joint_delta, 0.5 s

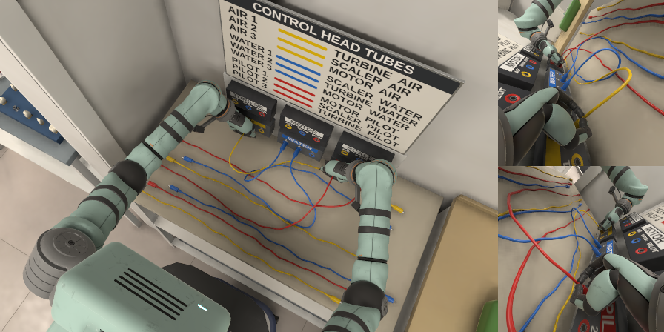R joints 46 21 -19 64 88 -89 -42, 574 -126 56, 18 -2 -98, 12 99 0, 0, tips 15 31 90, 16 46 92, 6 37 56. L joints 45 22 -15 63 90 -92 -46, 576 161 55, 18 2 -98, -11 99 0, 0, tips 15 -31 89, 16 -45 91, 6 -37 56. Torso joints 334. Base. Camera 99 -122 1130, 34 19 -92, 47 -88 -1

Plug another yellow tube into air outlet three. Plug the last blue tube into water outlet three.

R499501500504500499502508t500493501i498509500m499500506 L499501500503500499502508t500507501i499491500m500501506
